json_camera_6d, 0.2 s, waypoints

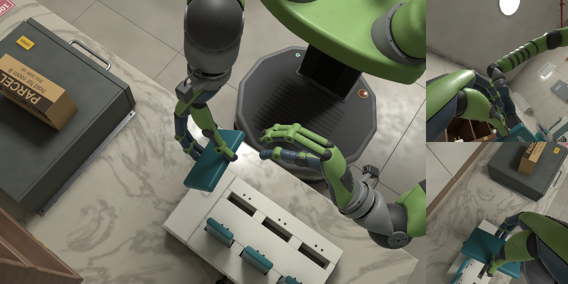R 15 20 714, 44 76 48, -71 -3 70, 63, tips 13 23 147, 24 101 144, 6 101 144. L 95 10 699, -91 -26 31, 10 59 80, 37, tips 15 -15 146, 23 -68 144, 6 -67 144. Camera 1024, 1 -38 -93
{"right": {"position": [0.015, 0.020, 0.714], "rotation": [-0.551, 0.646, -0.528, -0.711, -0.034, 0.702], "gripper": 0.063, "thumb": [0.013, 0.023, 0.147], "index": [0.024, 0.101, 0.144], "middle": [0.006, 0.101, 0.144]}, "left": {"position": [0.095, 0.010, 0.699], "rotation": [0.395, -0.763, 0.512, 0.103, 0.591, 0.800], "gripper": 0.037, "thumb": [0.015, -0.015, 0.146], "index": [0.023, -0.068, 0.144], "middle": [0.006, -0.067, 0.144]}}

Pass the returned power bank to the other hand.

{"right": {"position": [0.024, 0.029, 0.712], "rotation": [-0.621, 0.627, -0.470, -0.676, -0.126, 0.726], "gripper": 0.048, "thumb": [0.014, 0.036, 0.147], "index": [0.023, 0.094, 0.144], "middle": [0.006, 0.094, 0.144]}, "left": {"position": [0.095, 0.010, 0.699], "rotation": [0.396, -0.763, 0.512, 0.103, 0.590, 0.800], "gripper": 0.037, "thumb": [0.015, -0.014, 0.146], "index": [0.024, -0.068, 0.144], "middle": [0.006, -0.067, 0.144]}}
